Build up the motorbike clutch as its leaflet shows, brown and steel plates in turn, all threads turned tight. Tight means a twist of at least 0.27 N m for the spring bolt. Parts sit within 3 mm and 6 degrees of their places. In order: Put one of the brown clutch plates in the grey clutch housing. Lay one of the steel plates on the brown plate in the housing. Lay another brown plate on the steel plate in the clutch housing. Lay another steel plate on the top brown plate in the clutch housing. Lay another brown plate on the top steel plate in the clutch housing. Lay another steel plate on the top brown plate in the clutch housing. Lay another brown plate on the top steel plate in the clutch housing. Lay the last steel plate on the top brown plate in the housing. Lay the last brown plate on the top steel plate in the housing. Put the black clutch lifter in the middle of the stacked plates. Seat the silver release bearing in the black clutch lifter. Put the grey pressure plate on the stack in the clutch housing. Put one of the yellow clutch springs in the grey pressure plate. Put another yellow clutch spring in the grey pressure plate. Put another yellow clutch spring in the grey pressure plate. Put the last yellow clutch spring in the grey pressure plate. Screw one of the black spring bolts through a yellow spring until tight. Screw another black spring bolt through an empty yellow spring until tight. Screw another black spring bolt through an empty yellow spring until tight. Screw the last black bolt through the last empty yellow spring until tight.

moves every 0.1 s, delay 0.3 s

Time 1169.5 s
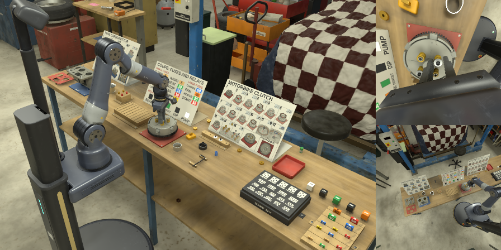C532 R472747642500600499480499402027e423633600

R500499499501447500500
R500499499501446500500
R500500499500446500500
R500500499500446499500
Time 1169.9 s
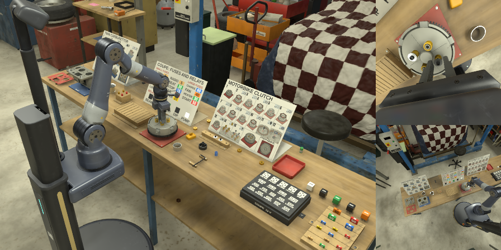C532 R472747642500600499559499419027e423633601

R500499500500446499500
R499499500500446500500
R499500499500446500500
R500500499500446500500
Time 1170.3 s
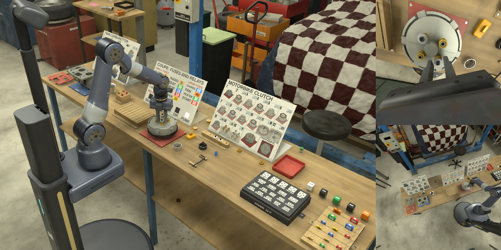C532 R472747642500600500599500488027e423633600

R500499499500446500500
R500499500500446500500
R500500500501446499500
R500500499501446500500
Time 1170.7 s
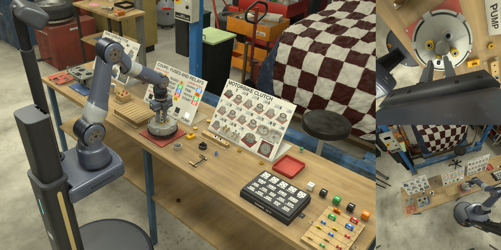C532 R472747642500600499576501566027e423633601

R500499499500446500500
R500499499500450499473
R500500499500468500500
R500500499500488500500
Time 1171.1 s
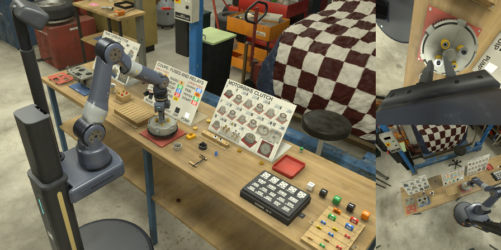C532 R472747643500600500513500599027e423633600

hold
R500500499500500500500
hold
hold
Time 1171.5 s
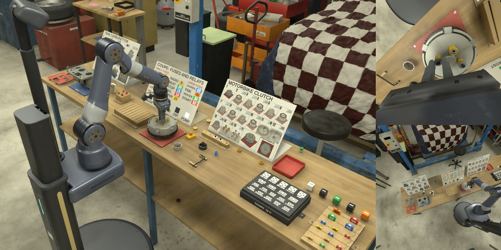C532 R472747643500600499455500589019e423633601

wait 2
R500500499500523500500
R500500499500546500500
R500500499500554500500
R500500499500554500500
R500500499500554500500
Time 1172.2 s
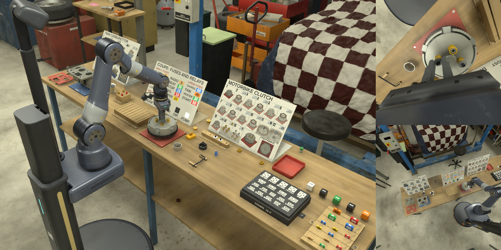C532 R472747643500600499467500594019e423633601

R500500499500554500500
R500500499500554500500
R500500499500554501500
R500500499500554501500
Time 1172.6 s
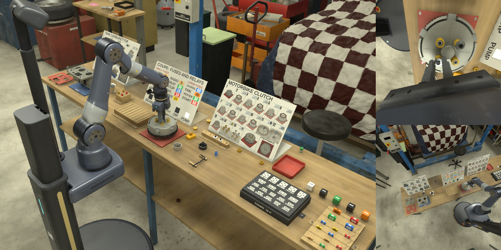C532 R472747643500600500547500588019e423633600

R500500499500555500500
R500500499500554500500
R500500499500554501500
R500500499500555501500
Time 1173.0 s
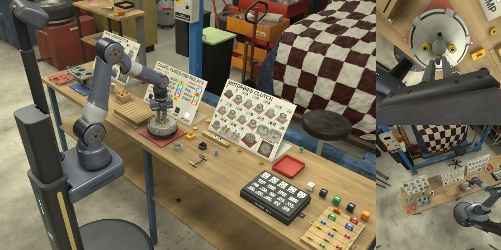C532 R472747643500600500597500525019e423633600

R500500499500555500500
R500500499500554500500
R500500499500554501500
R500500499500554501500
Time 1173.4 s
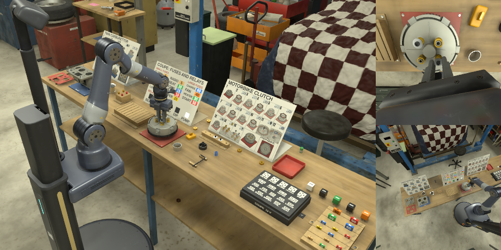C532 R472747643500600500584500446019e423633600

R500500499500554500500
R500500499500554500500
R500500499500555500500
R500500499500554500500
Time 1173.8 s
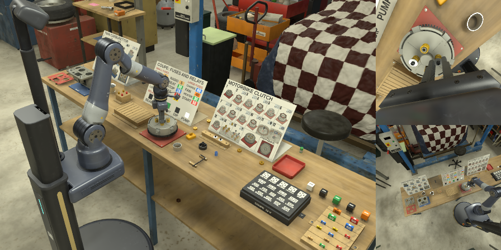C532 R472747643499600499516499401019e423633601

R500500499500554500500
R500500498500553500500
R500500498500553500500
R500500498499554500500
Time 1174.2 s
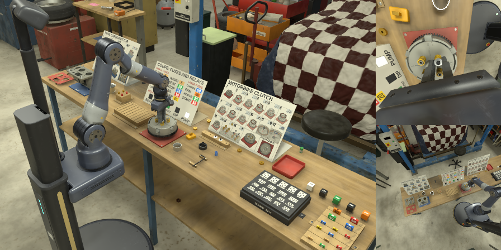C532 R472747643500600500438500421019e423633601

R500500498499554500500
R500500498500554500500
R500500498500550500510
R500500498500532501508
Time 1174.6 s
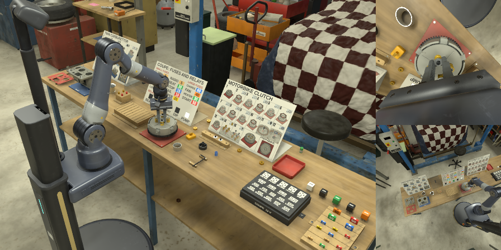C532 R472747643500600500400500492019e423633601

R500500498500509501500
R500500498500480500500
R500500498500457499500
R500500498500446500500
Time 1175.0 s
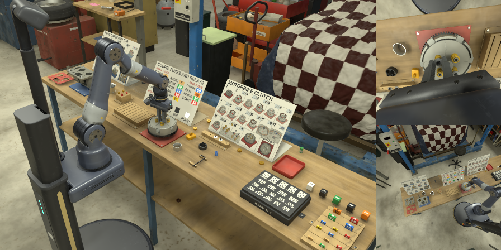C532 R472747643500600500418500557019e423633600

R500500500500445500500
R500500500500445500500
R499500499500445500500
R500499499500445500500
